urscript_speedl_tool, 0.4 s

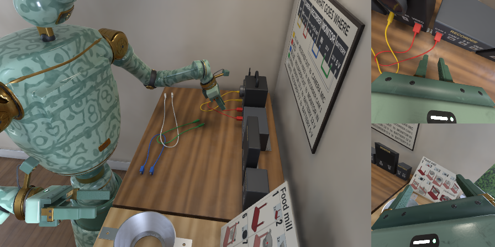R -200 465 325, 99 9 4, 9 -62 -78, 110. L 149 674 984, 48 88 0, -1 0 -100, 26. Base. Camera 1632, -2 62 79, 100 3 0

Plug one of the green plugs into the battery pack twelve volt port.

speedl(in_tool([0.000, 0.000, 0.000, 0.00, 0.00, 0.00]), a=5) # right
rq_move(0) # right
speedl(in_tool([-0.187, 0.004, -0.045, 0.51, 0.02, -0.91]), a=5) # left
rq_move(195) # left
set_base([0.000, 0.000, 0.000])
